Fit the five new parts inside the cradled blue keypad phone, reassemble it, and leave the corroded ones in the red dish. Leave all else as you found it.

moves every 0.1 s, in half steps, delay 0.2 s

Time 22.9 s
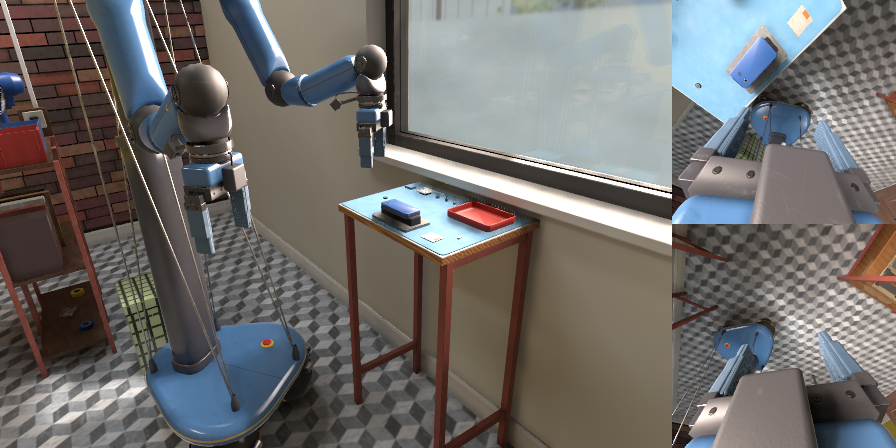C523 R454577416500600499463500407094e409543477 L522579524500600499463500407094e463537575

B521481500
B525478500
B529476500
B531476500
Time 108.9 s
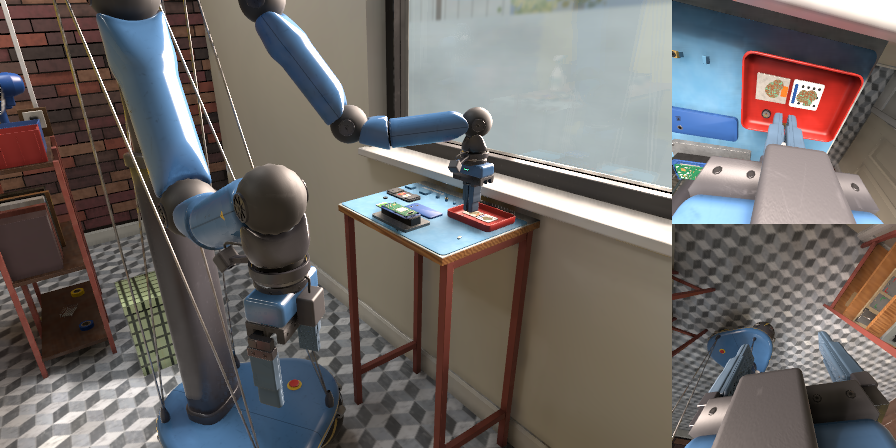C523 R483601362500600500463500407094e438566424 L586619533500600500554500416007e507558544

L493506496
L495510496
L498514499
L500518500
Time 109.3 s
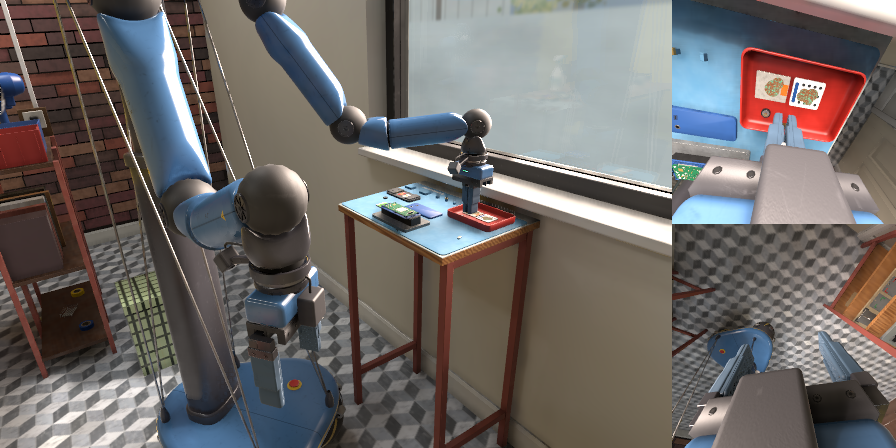C523 R484601362500600500463500407094e438566424 L585620532500600500555500416007e506559544

L500522500
L500518500
L500510500
hold
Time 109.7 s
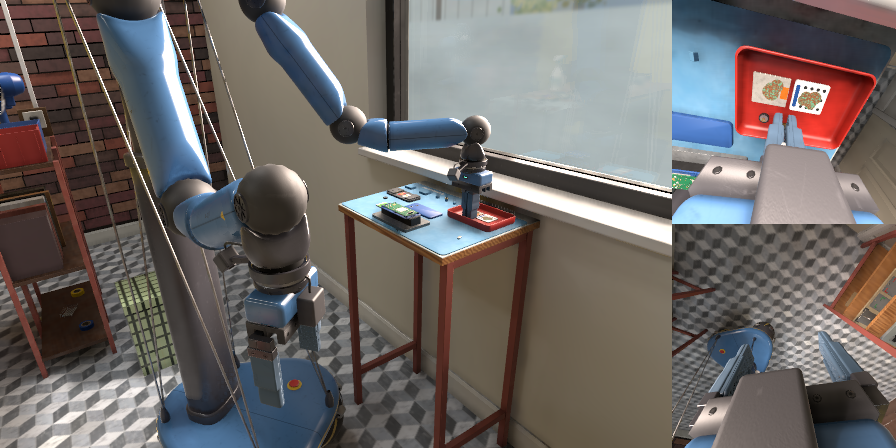C523 R484601362500600500463500407094e438566424 L585625532500600500555500416007e506559544

hold
L500502500500500500509
hold
hold
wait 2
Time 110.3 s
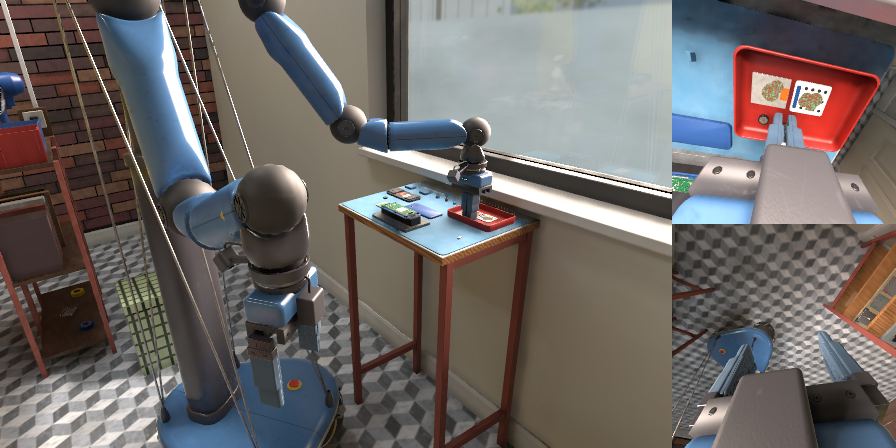C523 R483601362500600500463500407094e438566424 L585625532500600500555500416011e506559544

hold
hold
hold
L500486500
L500472500500500500503
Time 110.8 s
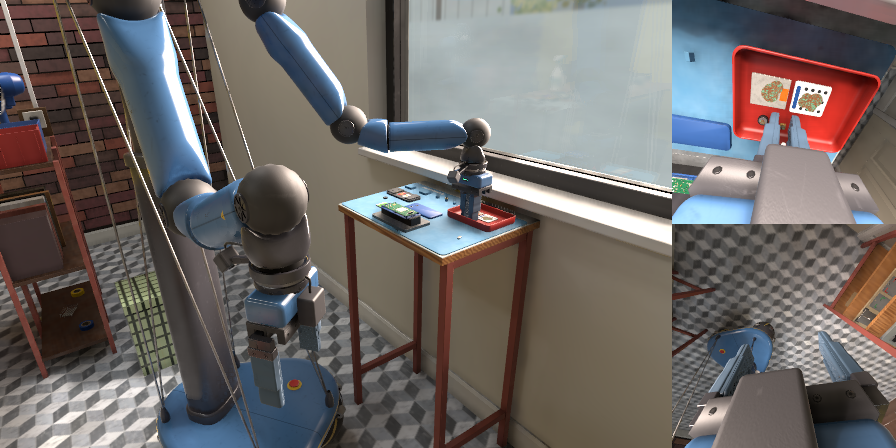C523 R484601362500600500463500407094e438566424 L585625532500600500555500416016e506559544

L499464502
L498462506
L496476522
L495492540
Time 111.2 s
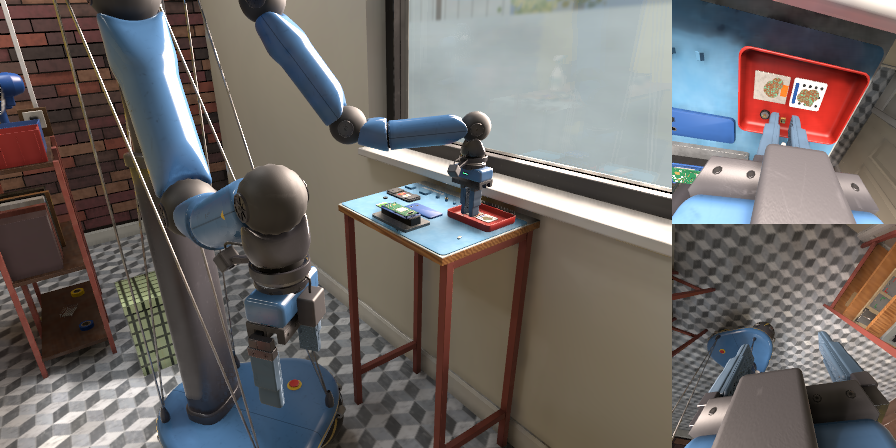C523 R484601362500600500463500407094e438566424 L585619532500600500554500416019e506559544

L491498566500502500500
L487500588
L486504598500502500500
L486508598
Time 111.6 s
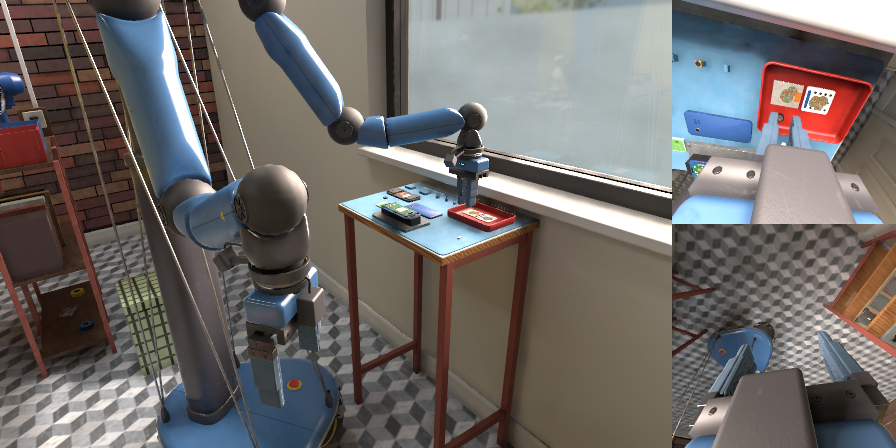C523 R484601362500600500463500407094e438566424 L583617544500600500554500416019e503561550

L487514594502502501500
L490516585
L492512562500502500500
L495508538
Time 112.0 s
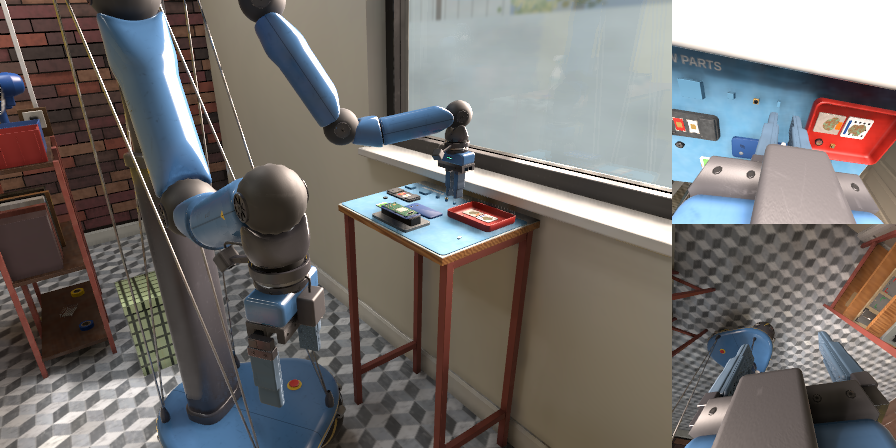C523 R484601362500600500463500407094e438566424 L580619567500600500552500415019e501562557

L497504518
hold
hold
hold
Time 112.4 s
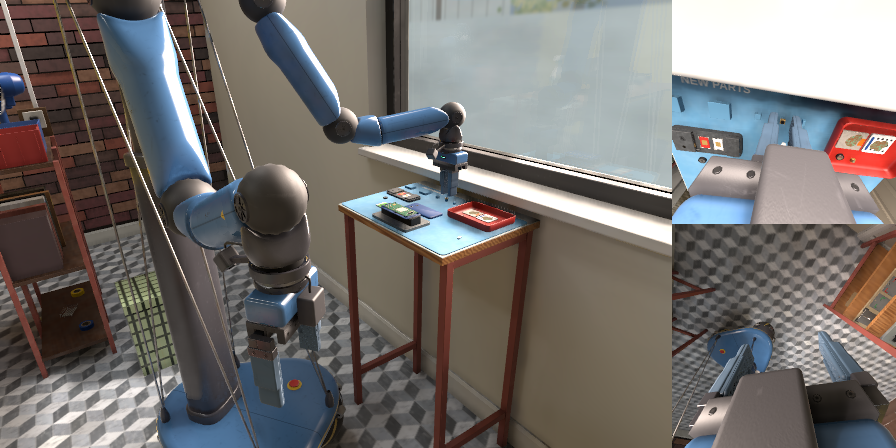C523 R484601362500600500463500407094e438566424 L580621573500600500552500414019e501562559

hold
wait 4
L500506500500496500500
L498514499500494500496
L498514499500496500500
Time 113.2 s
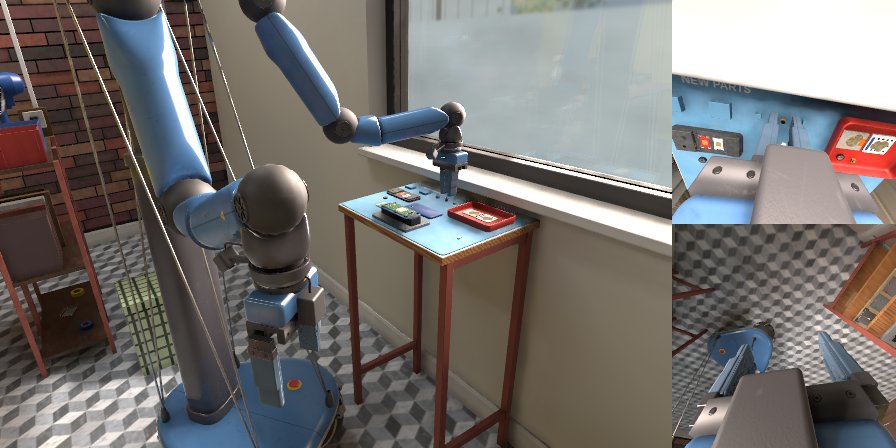C523 R484601362500600500463500407094e438566424 L580621572500600500552500415019e501562559

L500510500
L500504500500500500496
hold
L500500500500500500497
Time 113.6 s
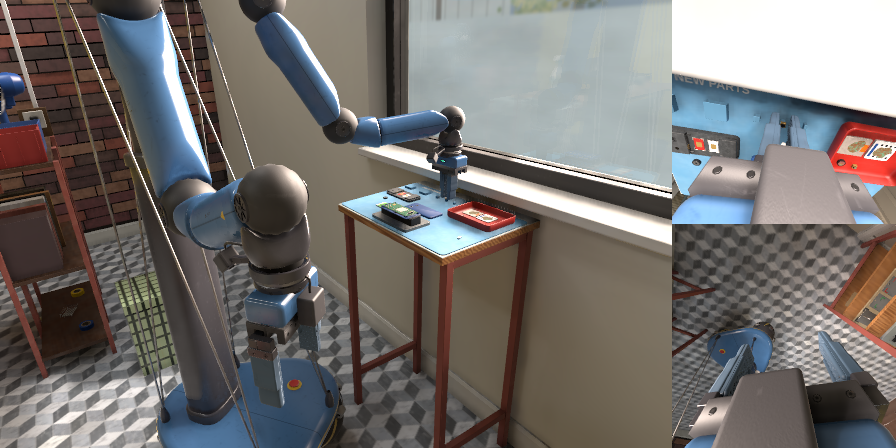C523 R484601362500600500463500407094e438566424 L579624572500600500554500416011e501562559

hold
L500500500500500500497
hold
hold
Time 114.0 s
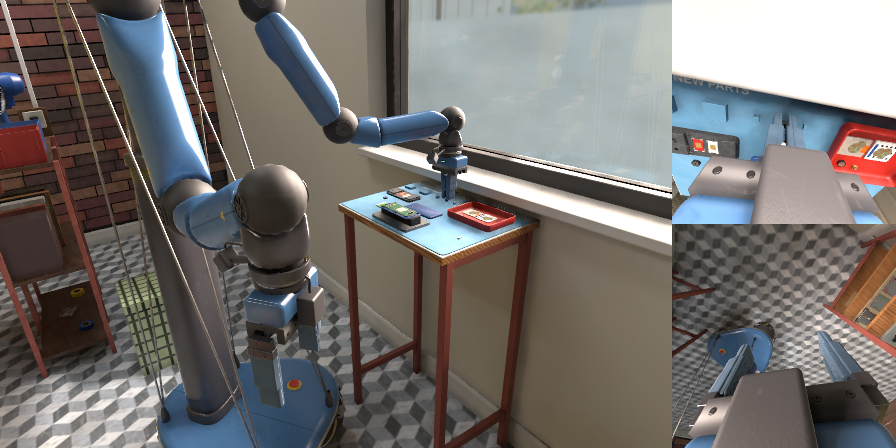C523 R484601362500600500463500407094e438566424 L579624572500600500554500416007e501562559

L498486499
L494472498
L482454491
L462444481
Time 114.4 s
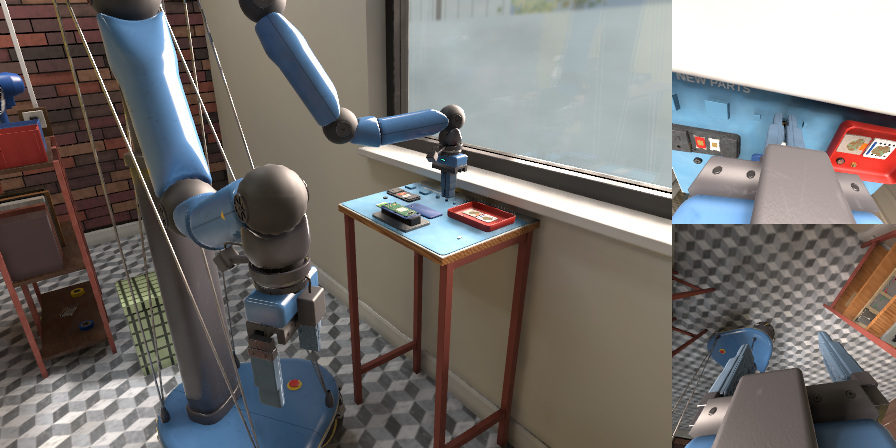C523 R484601362500600500463500407094e438566424 L579621572500600500554500416007e500562558

L439456467
L421476456
L412490453500502500500
L408498450
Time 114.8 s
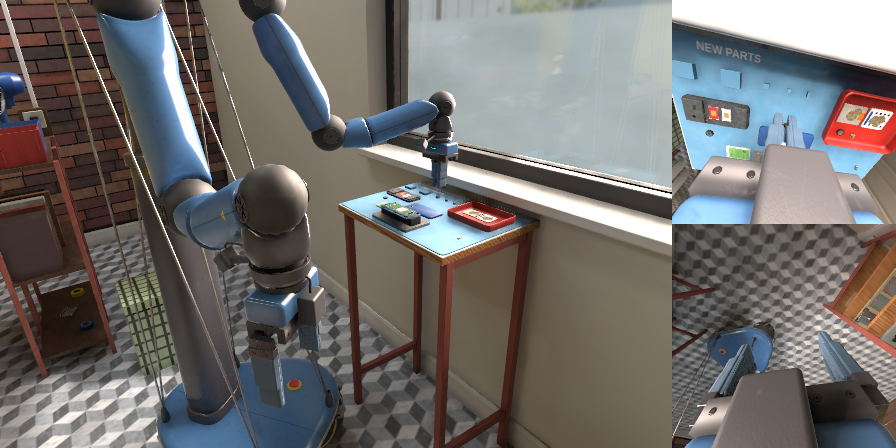C523 R484601362500600500463500407094e438566424 L564611564500600500554500416007e489567555

L410502451
L410506451
L414512454
L423516459499502502500
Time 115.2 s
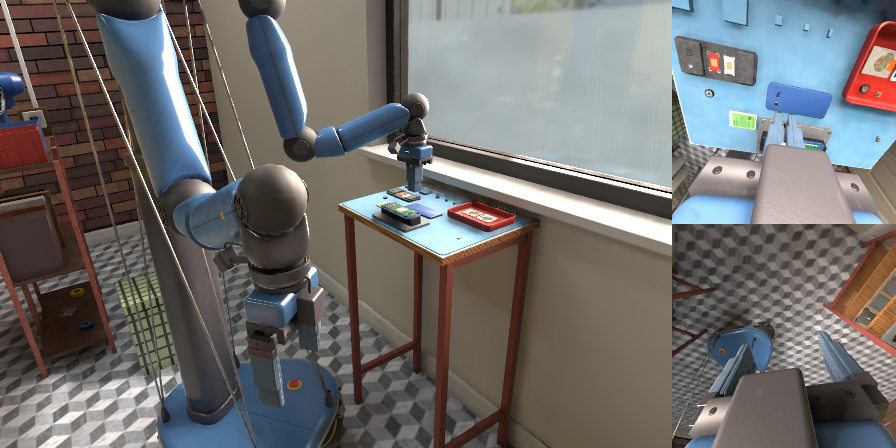C523 R484601362500600500463500407094e438566424 L544612553501600500554500416007e469572551

L444514471
L466510482
L484506491
hold
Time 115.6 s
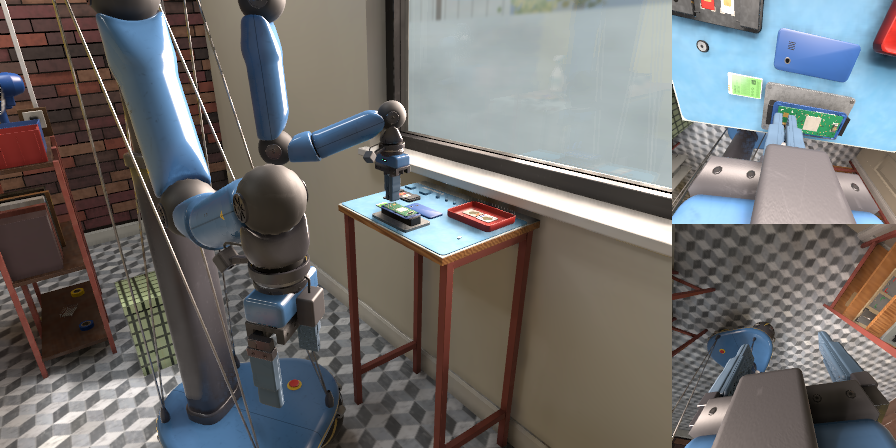C523 R483601362500600500463500407094e438566424 L534614548500600500553500415007e455573551

hold
hold
hold
hold
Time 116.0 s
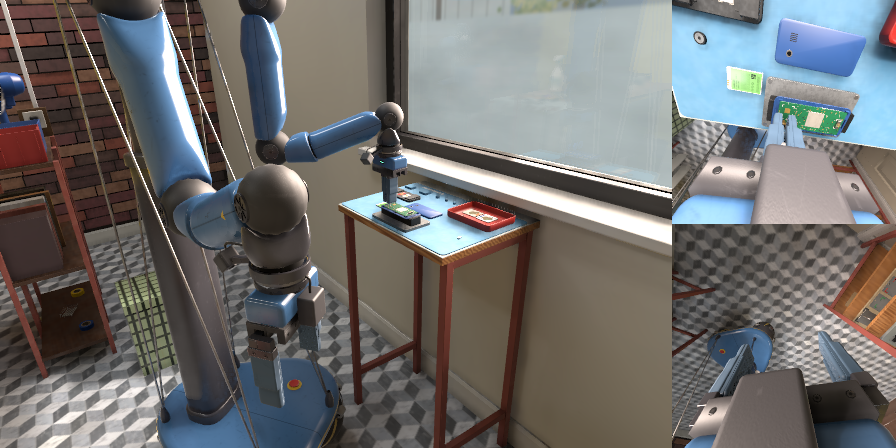C523 R484601362500600500463500407094e438566424 L533615547500600500553500415007e455573551

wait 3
L500504500
L501508498
L501508498
L500508500
L500508500
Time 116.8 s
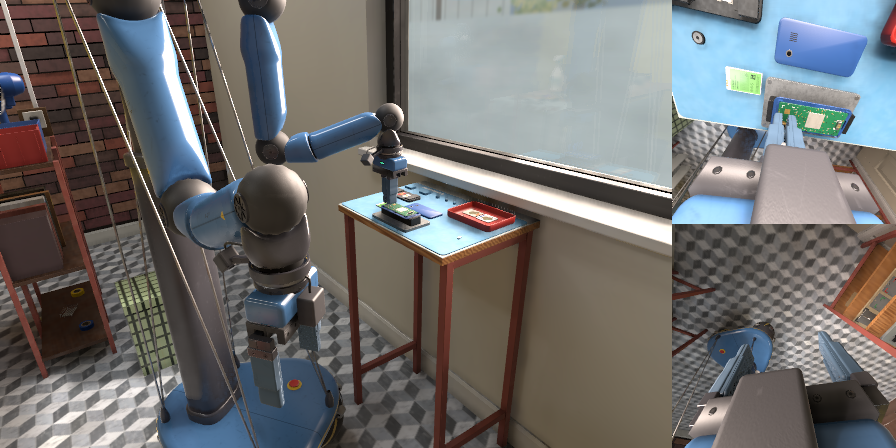C523 R484601362500600500463500407094e438566424 L533616547500600500553500415007e455573551

L498506499
hold
hold
L500502500
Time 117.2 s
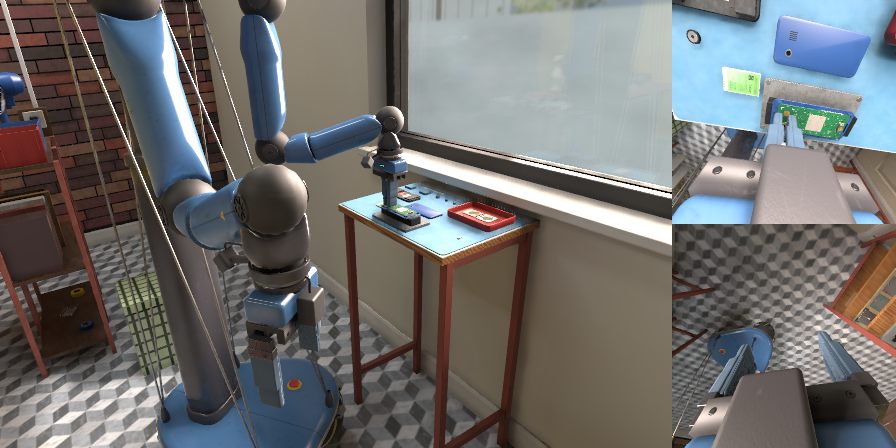C523 R484601362500600500463500407094e438566424 L533617547500600500553500415007e454573551

hold
hold
hold
L500500500500500500509
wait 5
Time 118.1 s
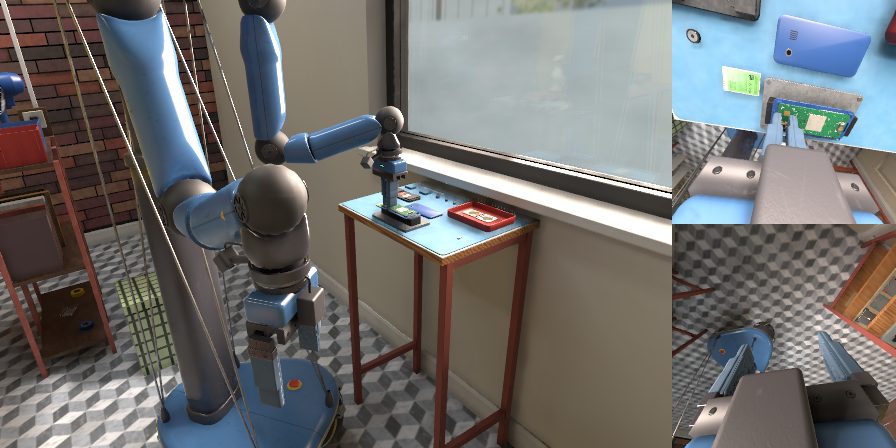C523 R484601362500600500463500407094e438566424 L533617547500600500553500415016e454573551

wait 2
L500488500
L503478497
L516480482
L531488465
L544496448
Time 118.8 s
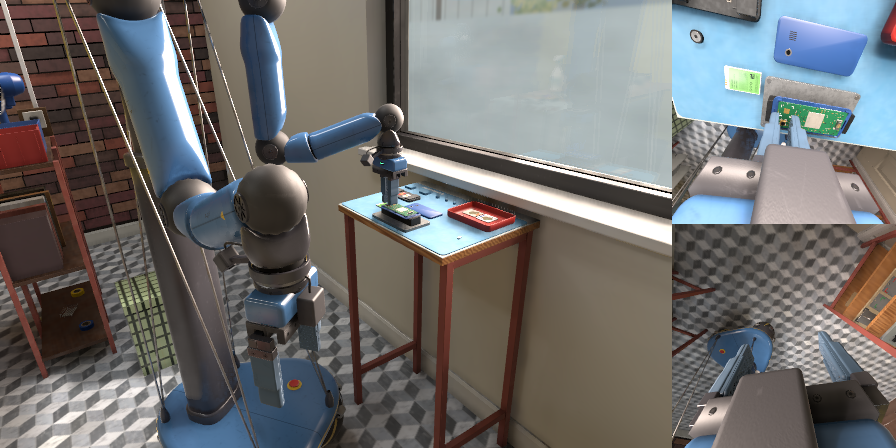C523 R483601362500600500463500407094e438566424 L534614545500600500553500415016e457573551

L552500438
L542502448
L529504467
L513502485
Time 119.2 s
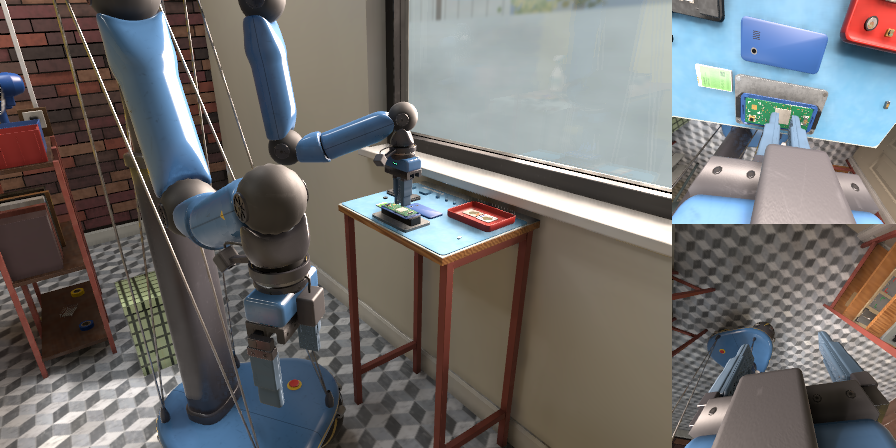C523 R484601362500600500463500407094e438566424 L543614535500600500553500415016e468572549

hold
hold
hold
hold
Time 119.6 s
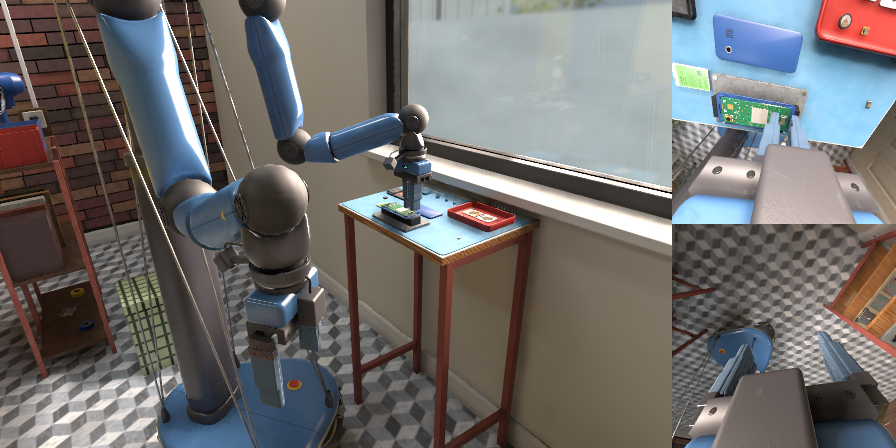C523 R483601362500600500463500407094e438566424 L546614532500600500553500415016e470572548

hold
hold
hold
hold
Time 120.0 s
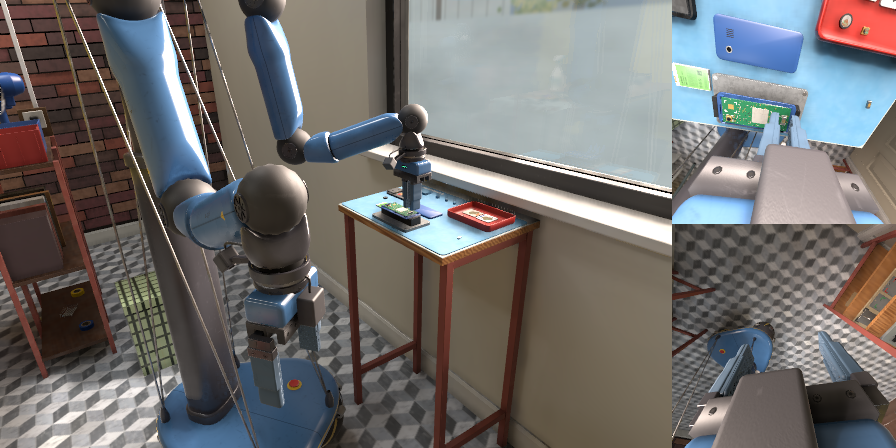C523 R484601362500600500463500407094e438566424 L546614532500600500553500415016e470572549

L500508500
L500514500500500500496
L501514498
L501510498
hold
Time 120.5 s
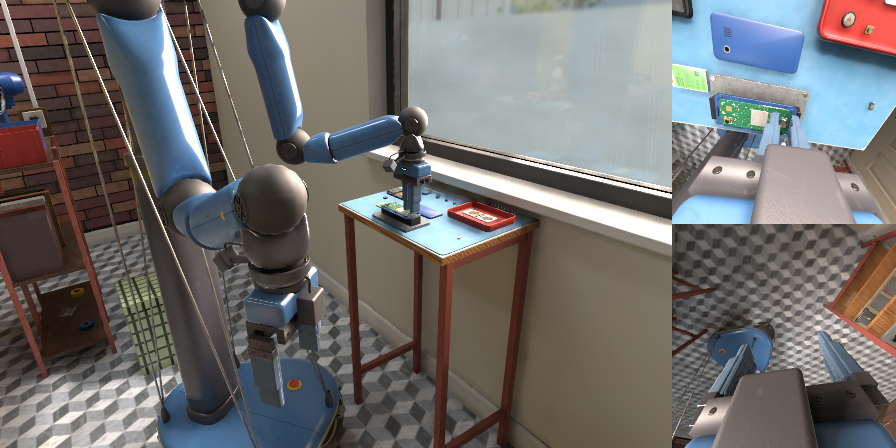C523 R484601362500600500463500407094e438566424 L546616531500600500553500415016e469572549

hold
L499500502500500500497
hold
L500500500500500500497
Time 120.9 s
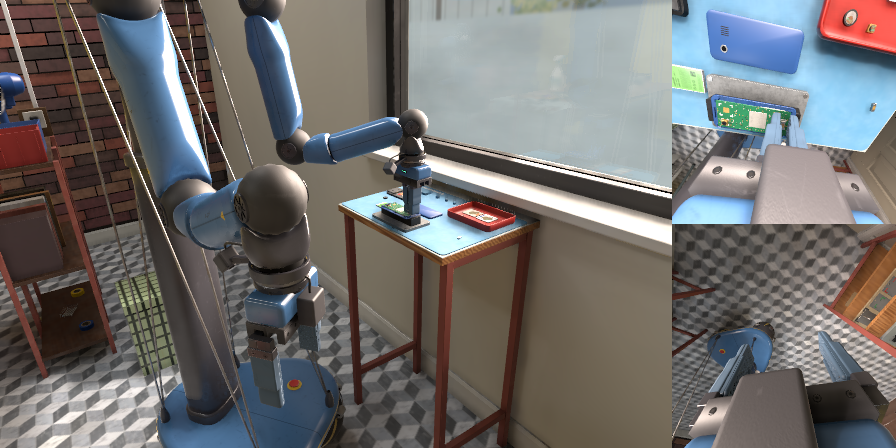C523 R484601362500600500463500407094e438566424 L546617531500600500553500415007e469572549

hold
hold
L500486500
L504474499
